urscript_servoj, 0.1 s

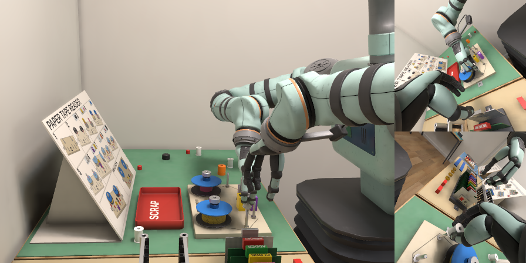R joints 70 43 -64 131 80 -76 47, 340 18 88, 0 1 -100, 25 97 1, 9, tips 12 29 104, 21 50 106, 5 51 105. L joints 95 96 -83 142 114 -46 5, 352 172 172, 0 0 -100, -35 94 0, 33, tips 13 -17 104, 18 -62 105, 3 -62 105. Torso joints 205. Base. Camera 530 802 438, -9 -97 -25, -100 8 3
servoj([1.2172, 0.7534, -1.1207, 2.2937, 1.3897, -1.3282, 0.8126]) # right
rq_move(226) # right
set_thumb([0.012, 0.029, 0.104]) # right
set_index([0.021, 0.050, 0.106]) # right
set_middle([0.005, 0.051, 0.105]) # right
servoj([1.6546, 1.6784, -1.4558, 2.4819, 1.9843, -0.8002, 0.0950]) # left
rq_move(150) # left
set_thumb([0.013, -0.017, 0.104]) # left
set_index([0.018, -0.062, 0.105]) # left
set_middle([0.003, -0.062, 0.105]) # left
set_torso([0.205])
set_base([0.000, 0.000, 0.0000])

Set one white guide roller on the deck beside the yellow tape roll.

servoj([1.1966, 0.7600, -1.1144, 2.2927, 1.3787, -1.3056, 0.7917]) # right
rq_move(255) # right
set_thumb([0.014, 0.040, 0.101]) # right
set_index([0.019, 0.043, 0.104]) # right
set_middle([0.005, 0.047, 0.103]) # right
servoj([1.6551, 1.6780, -1.4557, 2.4824, 1.9835, -0.8005, 0.0967]) # left
rq_move(151) # left
set_middle([0.003, -0.063, 0.105]) # left
set_base([0.000, 0.000, -0.0002])
